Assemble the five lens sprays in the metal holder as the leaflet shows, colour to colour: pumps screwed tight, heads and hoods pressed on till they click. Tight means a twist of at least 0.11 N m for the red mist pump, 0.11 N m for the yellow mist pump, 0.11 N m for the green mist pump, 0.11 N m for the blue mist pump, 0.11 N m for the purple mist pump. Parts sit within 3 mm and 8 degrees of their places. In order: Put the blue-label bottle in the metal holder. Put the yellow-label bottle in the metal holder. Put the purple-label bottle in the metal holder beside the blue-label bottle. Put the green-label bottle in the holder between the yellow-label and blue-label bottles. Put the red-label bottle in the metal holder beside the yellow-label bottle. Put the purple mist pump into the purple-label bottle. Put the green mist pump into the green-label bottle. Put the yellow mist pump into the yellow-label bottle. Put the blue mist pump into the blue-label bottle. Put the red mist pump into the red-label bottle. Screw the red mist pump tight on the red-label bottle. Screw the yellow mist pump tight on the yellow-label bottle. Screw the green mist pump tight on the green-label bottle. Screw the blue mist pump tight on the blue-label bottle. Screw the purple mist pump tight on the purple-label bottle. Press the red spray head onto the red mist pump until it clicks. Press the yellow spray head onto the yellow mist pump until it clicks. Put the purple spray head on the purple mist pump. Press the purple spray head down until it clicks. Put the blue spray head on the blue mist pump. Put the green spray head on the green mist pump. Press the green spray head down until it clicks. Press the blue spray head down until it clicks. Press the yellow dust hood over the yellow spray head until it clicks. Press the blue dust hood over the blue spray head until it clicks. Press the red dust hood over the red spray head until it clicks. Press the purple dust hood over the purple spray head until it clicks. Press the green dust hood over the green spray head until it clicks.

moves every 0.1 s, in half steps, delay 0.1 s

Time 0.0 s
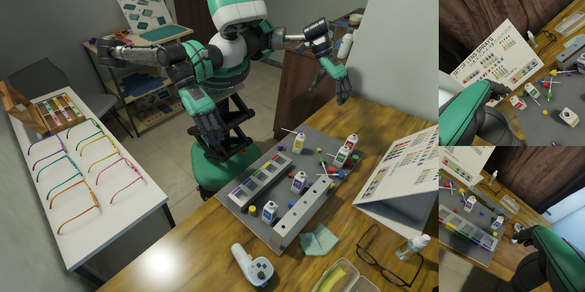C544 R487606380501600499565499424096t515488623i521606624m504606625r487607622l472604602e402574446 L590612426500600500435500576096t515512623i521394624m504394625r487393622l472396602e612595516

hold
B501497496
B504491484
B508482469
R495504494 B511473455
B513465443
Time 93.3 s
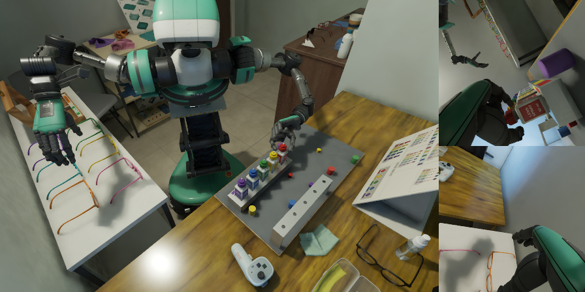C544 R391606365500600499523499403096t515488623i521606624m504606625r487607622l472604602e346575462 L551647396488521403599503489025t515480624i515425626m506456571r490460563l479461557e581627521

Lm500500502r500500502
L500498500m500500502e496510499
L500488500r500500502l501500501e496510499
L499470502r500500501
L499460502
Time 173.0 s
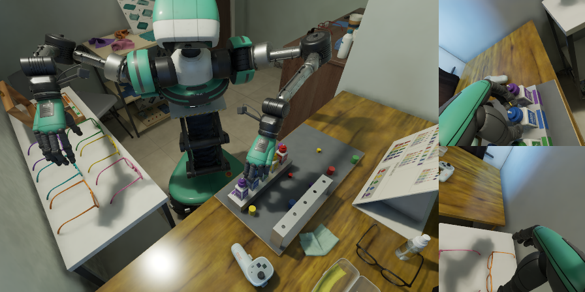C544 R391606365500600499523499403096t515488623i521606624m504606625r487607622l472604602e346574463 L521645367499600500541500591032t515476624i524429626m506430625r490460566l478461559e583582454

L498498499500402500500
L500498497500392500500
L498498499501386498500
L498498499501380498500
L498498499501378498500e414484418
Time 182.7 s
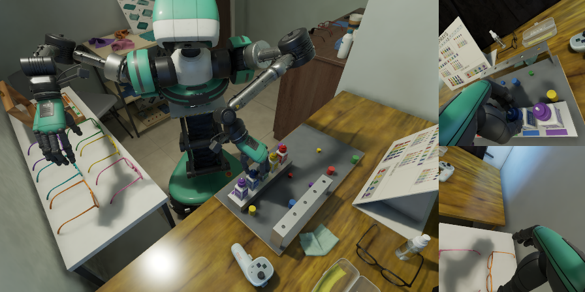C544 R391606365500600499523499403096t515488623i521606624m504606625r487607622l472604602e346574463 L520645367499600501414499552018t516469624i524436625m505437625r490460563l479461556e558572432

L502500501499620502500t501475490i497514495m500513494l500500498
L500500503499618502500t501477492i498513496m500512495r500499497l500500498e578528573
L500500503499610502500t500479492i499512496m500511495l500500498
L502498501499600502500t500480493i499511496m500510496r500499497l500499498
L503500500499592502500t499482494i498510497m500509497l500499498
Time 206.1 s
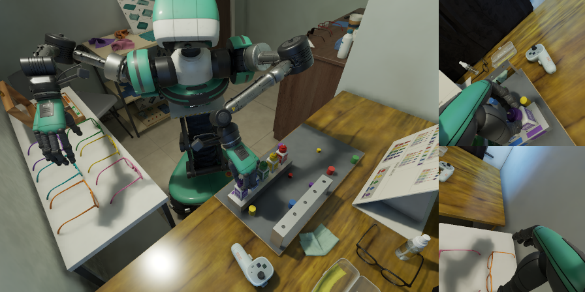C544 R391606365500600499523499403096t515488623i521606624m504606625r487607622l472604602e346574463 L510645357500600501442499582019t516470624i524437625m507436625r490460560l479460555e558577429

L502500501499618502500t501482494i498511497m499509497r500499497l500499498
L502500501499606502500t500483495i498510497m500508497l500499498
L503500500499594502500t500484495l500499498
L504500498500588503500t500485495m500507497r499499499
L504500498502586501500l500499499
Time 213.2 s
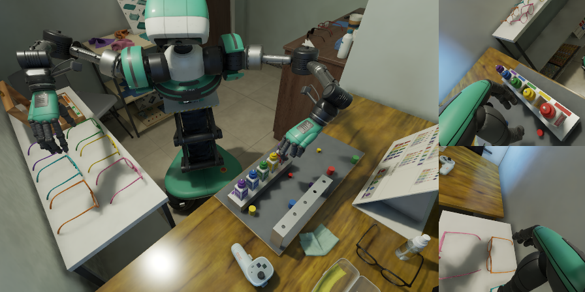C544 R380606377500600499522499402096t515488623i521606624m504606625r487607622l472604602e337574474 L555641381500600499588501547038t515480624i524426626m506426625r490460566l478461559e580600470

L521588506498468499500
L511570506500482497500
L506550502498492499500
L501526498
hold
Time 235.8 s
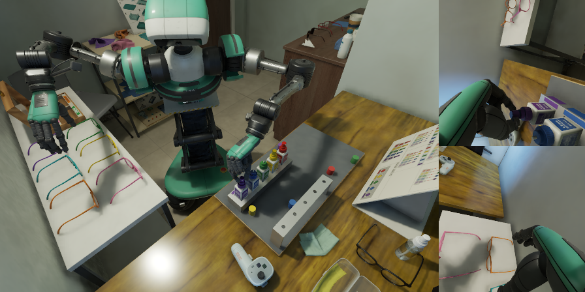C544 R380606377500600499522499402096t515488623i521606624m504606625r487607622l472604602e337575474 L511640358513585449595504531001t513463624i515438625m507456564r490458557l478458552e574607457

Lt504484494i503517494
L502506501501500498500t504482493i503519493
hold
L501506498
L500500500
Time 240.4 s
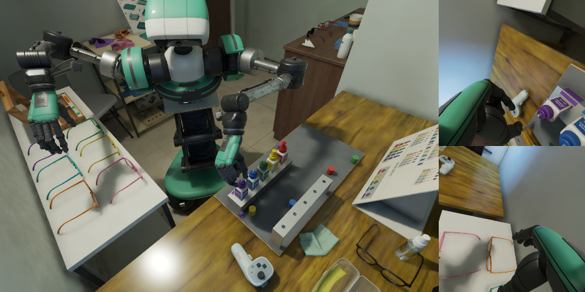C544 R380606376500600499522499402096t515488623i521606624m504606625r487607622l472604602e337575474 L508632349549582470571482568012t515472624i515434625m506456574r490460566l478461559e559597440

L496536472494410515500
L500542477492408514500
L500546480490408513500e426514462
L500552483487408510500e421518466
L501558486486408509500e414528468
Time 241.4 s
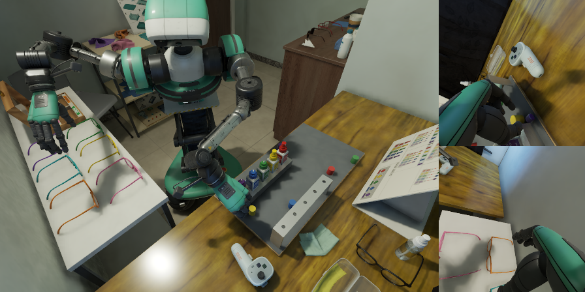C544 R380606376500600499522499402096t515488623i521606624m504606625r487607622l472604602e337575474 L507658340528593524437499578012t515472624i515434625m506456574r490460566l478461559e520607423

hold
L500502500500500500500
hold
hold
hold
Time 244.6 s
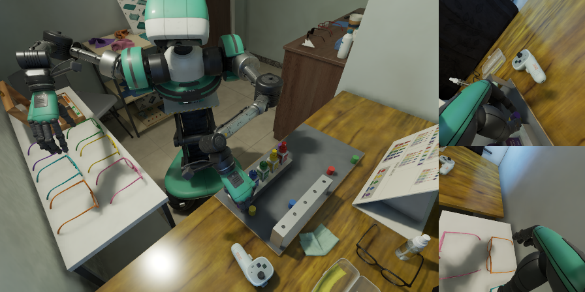C544 R380606376500600499522499402096t515488623i521606624m504606625r487607622l472604602e337575474 L508651342505600506443498582003t515466624i516440626m507456568r490460560l479460555e538607427

L514440515469528569500t501491497i501507498m500500498r499499498
L514446518472528571500t500490497i501508498m500500498l500499498
L516452519476528572500t501490497m500500497r500499498e576538579
L517458520479528574500i502510497r500499498l500500498e558540573
L518466526484528575500m500499498r500499498e543546567
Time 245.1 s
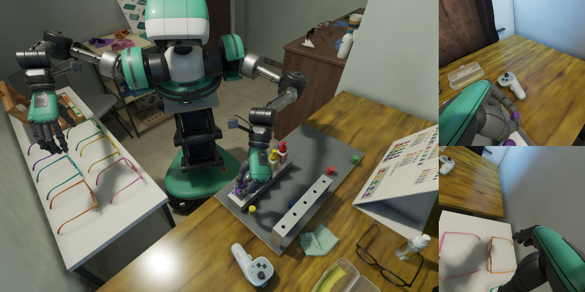C544 R380606376500600499522499402096t515488623i521606624m504606625r487607622l472604602e337575474 L509636346446583488468493595003t515465624i515440626m507456565r490458558l478458552e566614447

L520480533486526572500
L522500541492522564500
L519518542496518552500
L513532532498512536500
L507532518499506522500
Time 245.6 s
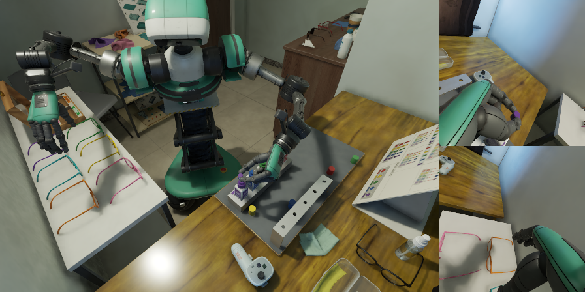C544 R380606376500600499522499402096t515488623i521606624m504606625r487607622l472604602e337574474 L512633355409542498493490599003t516465624i516440626m507455563r490458556l478459551e573627461

L502520507t501493498i501508498r500499499l500499500
Lt500496499i500505499r500499500
Lm500501502r500500502l501500502
Lm500501503r500501503l501501502
Lt500495499m500501503r500501503l501501502
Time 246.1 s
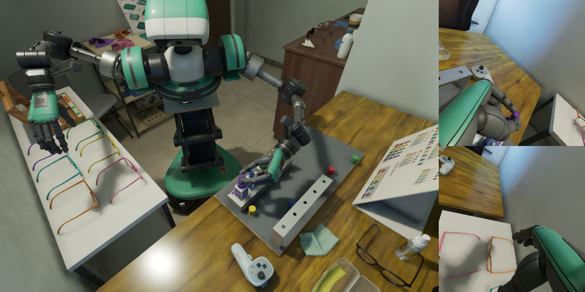C544 R380606376500600499522499402096t515488623i521606624m504606625r487607622l472604602e337574474 L513636357407536499495490599003t516466624i515440626m507455564r490457558l478458552e573631464

hold
L502502501494500501500
L503506502489500502500
L503510502489500502500m500500501l500501501
L503506500
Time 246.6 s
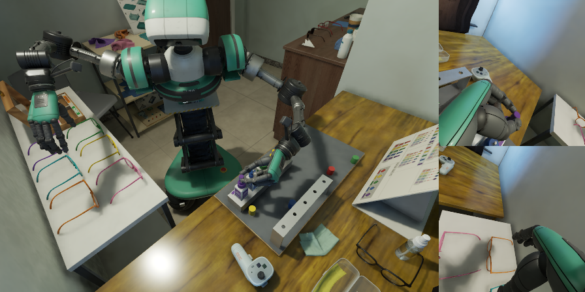C544 R380606376500600499522499402096t515488623i521606624m504606625r487607622l472604602e337574474 L513637357407536497495495600003t515466624i515440626m507456567r490458560l479459554e572633465

L500506500
L500506500
hold
hold
hold
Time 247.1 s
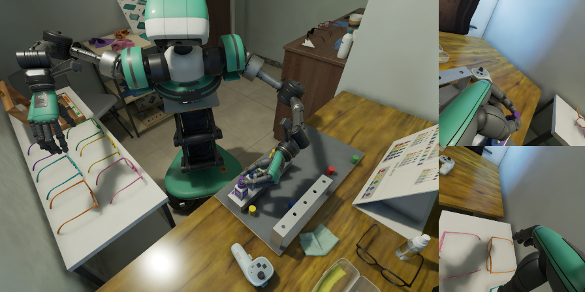C544 R380606376500600499522499402096t515488623i521606624m504606625r487607622l472604602e337574474 L513639357407535497495496600003t515466624i515440626m507456567r490458560l478460555e572634466

L500498500t500497499i500503499
L500496500t500499500i500501500
Lt500501500i500499500
L499494502t500502500i500499500
L500480500t500502500i500498500
L500470500t500503500i499497500
L500476500t500507500i499492499m500500502r500500502l500500501
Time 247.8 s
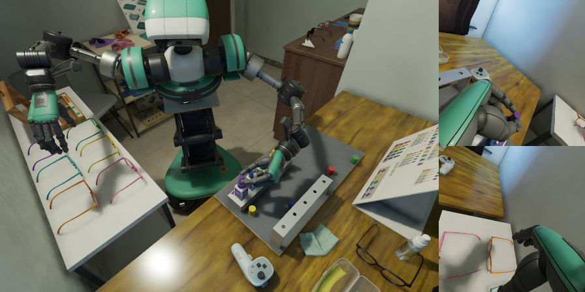C544 R380606376500600499522499402096t515488623i521606624m504606625r487607622l472604602e337574474 L513637357407535497495496600006t515468625i515438626m507456568r490458560l478460555e572633465

Lt500505500i500494499m500501503r500502503l500500502
Li500497499m499500505r500502503
Lm499501503r500501503l500500502
Lm500500501
Lt500504500i500495501m500500504
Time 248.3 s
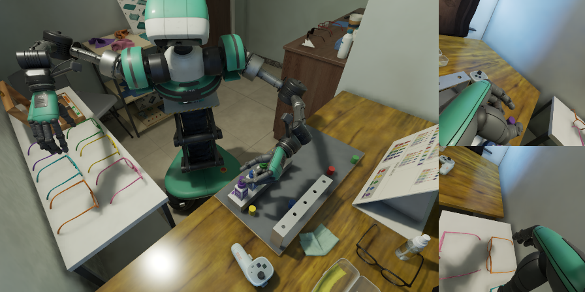C544 R380606376500600499522499402096t515488623i521606624m504606625r487607622l472604602e337574474 L513634357407536497495496600014t515474625i515432625m506457572r490460564l478460557e573632465

Lt500515502i501484502m499496523
Lt500528501i504472501m498474545r500500501l501500501
Lt500532498i508470498m498450546
Lt500523497m501444527r500500501
Lt500512497i504491497m502467506l500501501
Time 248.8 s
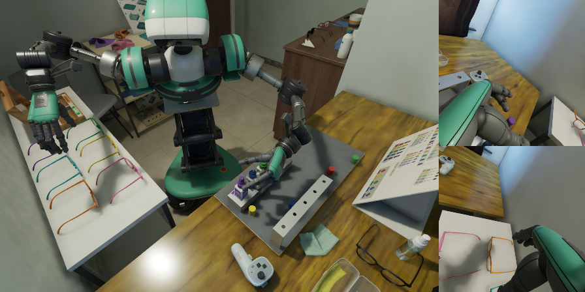C544 R380606376500600499522499402096t515488623i521606624m504606625r487607622l472604602e337574474 L513634357407535497495496600080t515505625i521399626m504421624r490460565l479460558e572632465

Lm502483499
hold
Li501497499
hold
hold
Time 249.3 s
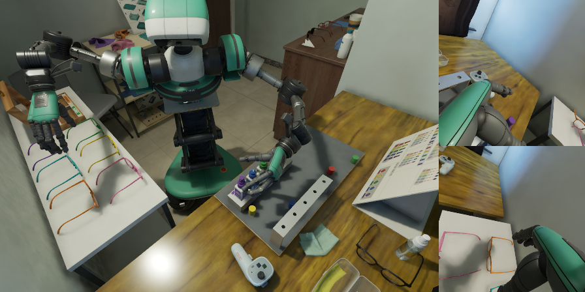C544 R380606376500600499522499402096t515488623i521606624m504606625r487607622l472604602e337574474 L513634357407535497495496600096t515512623i523398625m506394625r490460566l478461559e572632465

hold
L499494502499504484500t500490501i500505500m500506500
L496488499500510467500t500484501i500510500m500512500
L491482498498516449500t500485501i500509500m500512500
L488482499498520436500t500487500i500506498m500512500e495440454
L491480498494522428500t500487500i500507499m500512500e490436453
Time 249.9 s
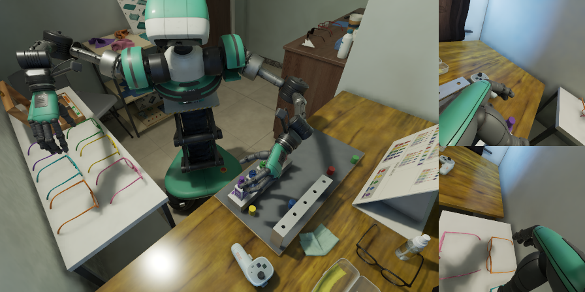C544 R380606376500600499522499402096t515488623i521606624m504606625r487607622l472604602e337574474 L512633357416554502501497600077t515498624i523407626m506405625r490460566l478461559e572627461

L490482500492522427500t500486500i500511500m500512500e485440454
L489482502489522427500t500488500i500513500m500512500
L486486502485522429500t500490500i500512500m500512500
L486486502483520435500t500492500i500512500m500512500
L488490503485518446500t500493500i500512500m500510500
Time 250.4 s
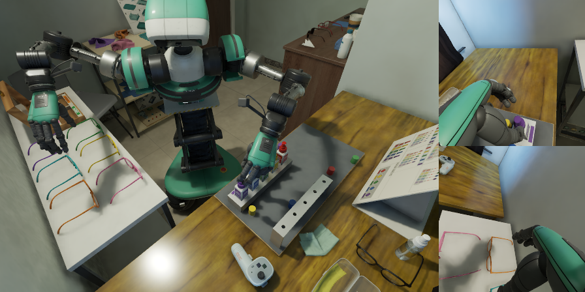C544 R380606376500600499522499402096t515488623i521606624m504606625r487607622l472604602e337575474 L512630357467594507519499598041t515479624i523423625m506424625r490460566l478461559e569612450

L492494501488514459500t500498500i500502500m500502500
L494500501492510474500t500501500i500501500m500501500
L496500502495504486500t500501500i500501500m500501500
L499500502t500495499i500505499m500504499r500500499l500500499
Lt500498500i500502500m500502500r500500501l501500500
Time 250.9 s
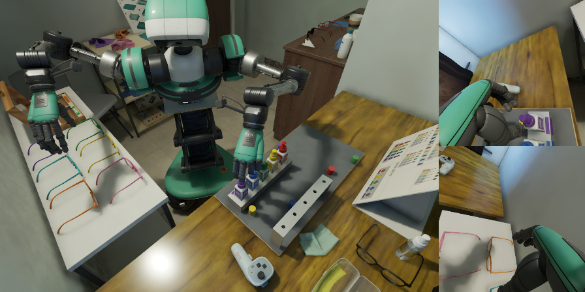C544 R380606376500600499522499402096t515488623i521606624m504606625r487607622l472604602e337575474 L511630357499600500529500596028t515475624i523431626m506432625r490460566l478461559e566608446

Lt500498500i500501500m500501500r499500500
Lt500495499i500503500m500502500r500499498l500499499
Lt500500501i500501500m500500501r500499500l500500501
Lt500501500m500499500r500500501l500500501
Lm500499500
Lt500501500
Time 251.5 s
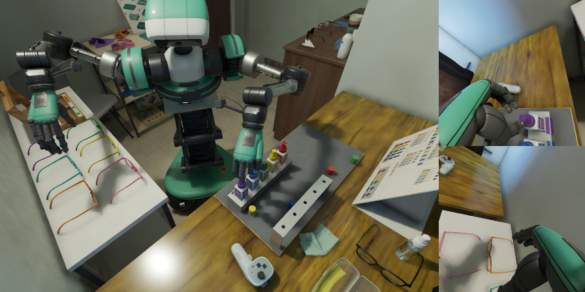C544 R380606376500600499522499402096t515488623i521606624m504606625r487607622l472604602e337575474 L511630357500600500529500596022t515471624i524435625m506434625r490460566l479461560e566608446

hold
L500500500
L500514503
L500528503
L500534503
L499530502e504506505
L500522500
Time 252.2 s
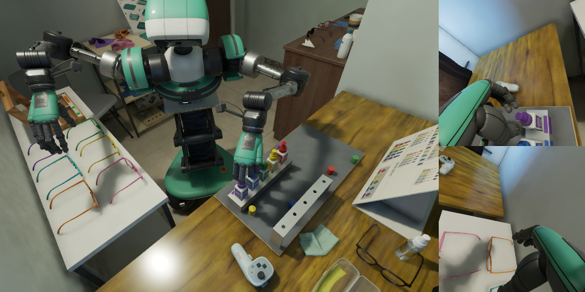C544 R380606376500600499522499402096t515488623i521606624m504606625r487607622l472604602e337575474 L511635358500600500529500596023t515472624i524435625m506434625r490460566l479461560e567610447

L500512500
L500508500
hold
hold
hold
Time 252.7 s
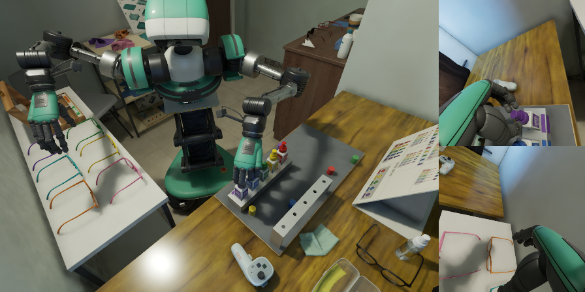C544 R380606376500600499522499402096t515488623i521606624m504606625r487607622l472604602e337575474 L511638357500600500529500596023t515472624i524435625m506434625r490460566l479461560e567611448

hold
hold
L499498502
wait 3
Lt500495500i500505500m500505500
hold
Lt500495500i500505500m500505500
Lt500495500i500505500m500505500
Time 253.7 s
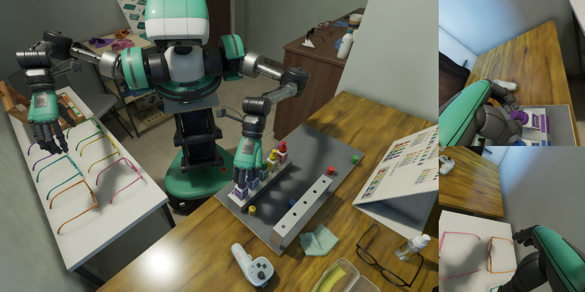C544 R380606376500600499522499402096t515488623i521606624m504606625r487607622l472604602e337575474 L511638358500600500529500596016t515469624i524438625m506438625r490460566l479461560e567611448

Lt500496500i500505500m500505500
Lt500500499i500505500m500503500
Lt500496498i500501499m500501499
Lt501490497i499502498m500503498r500500498l500500498
Lt501486496i499503498m500504497r500500497l501500497
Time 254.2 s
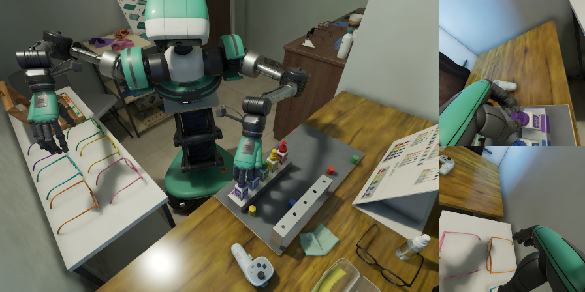C544 R380606376500600499522499402096t515488623i521606624m504606625r487607622l472604602e337575474 L511638358500600500529501596010t515467624i524443626m506442626r490460566l479461560e567610448

Li499505499m500505498r500500497
Lt501490497i499506498r500500497l501499497
Lr500500497
Lm499506497r500500497l500500498
Li499505498r500500497l500500498
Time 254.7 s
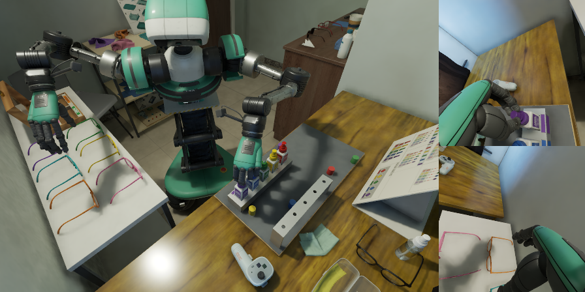C544 R380606376500600499522499402096t515488623i521606624m504606625r487607622l472604602e337575474 L511638358500600500529500596008t515464624i524443625m507441625r490460562l479460555e567611448

hold
L500502500t501485495i498507498m500508497r500499497l500499498
L500506500t501484494l500499498
L499510502m500508496
L499514502i499508497r500499499l500499499
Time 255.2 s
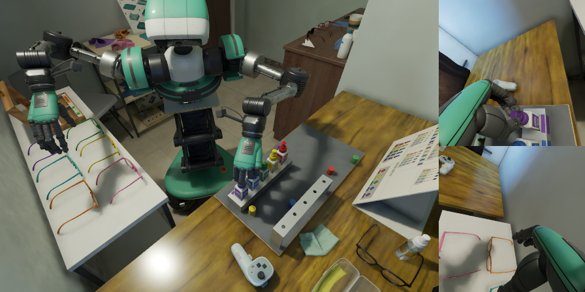C544 R380606376500600499522499402096t515488623i521606624m504606625r487607622l472604602e337575474 L511638357500600499529501596007t515464624i524443625m506442625r490459557l478459552e567611448

L500518503
L502522501
L502524501r499499499
L500500500
hold
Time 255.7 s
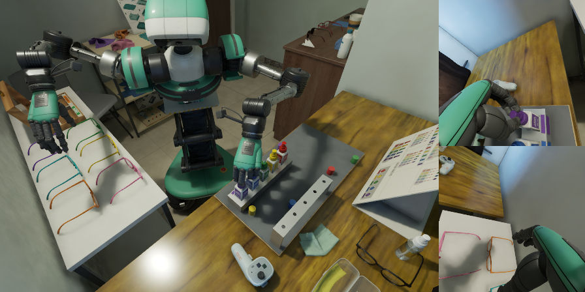C544 R380606377500600499522499402096t515488623i521606624m504606625r487607622l472604602e337575474 L511639357499600498529502596006t515463623i524444625m507442624r490458556l478458551e567611448

hold
hold
hold
hold
L500500500t501490497i498504498m499506498
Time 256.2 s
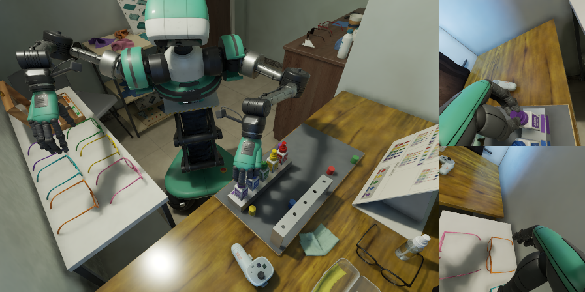C544 R380606376500600499522499402096t515488623i521606624m504606625r487607622l472604602e337575474 L511639358500600499529501596006t515464623i524444625m507441625r490458556l478458551e567611448

L502498501t500498500i500501500m500501500
Lt500501500i500499500m500499500
L500494500t500501500i500499500m501498500
L500480500t500502500i500498500m500498500
L500468500t500502500i500498500m500498500
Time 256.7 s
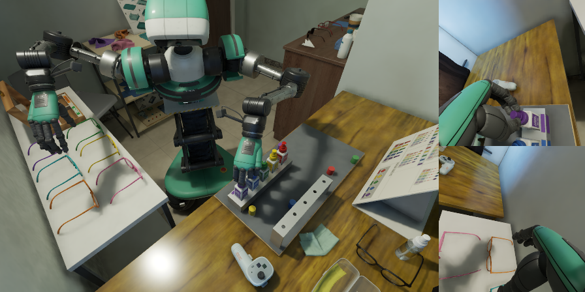C544 R380606376500600499522499402096t515488623i521606624m504606625r487607622l472604602e337575474 L511638358500600500529500596010t515466624i524442625m507439625r490458556l478458551e567611448

L500474500t500507500i500491500m500493500r500501502l500501501
Lt500507500r501503503l500502504
Lr500501506l500501503
Lt500503500i499498500r500500504l501501506
Lr500500503
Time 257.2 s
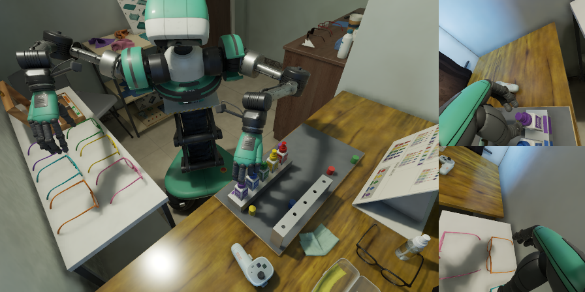C544 R380606376500600499522499402096t515488623i521606624m504606625r487607622l472604602e337575474 L511634358500600500529500596026t515473624i524433625m507432625r490460561l478460555e566609447

Lr500500502l501501503
Lt500503501i500496501m499501499
Lt500512502i499486502m499512492
Lt500524502i497473502m499521475r500500501
Lt500530499i493470498m500520461r500500502l500500501
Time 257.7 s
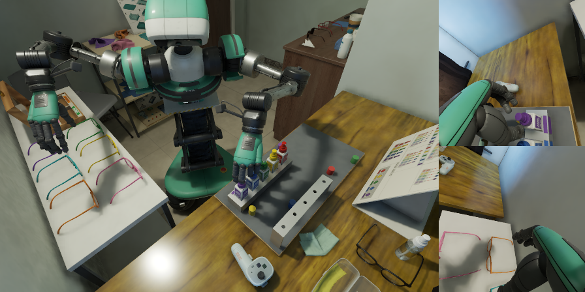C544 R380606376500600499522499402096t515488623i521606624m504606625r487607622l472604602e337575474 L511634358500600500529500596036t515482626i523422627m506441619r490460563l479461559e566609447

Lt500526497i494478496m501511463r500500502
Li495489497m501501479r500500502
Lm500501490
Lm500500496
hold
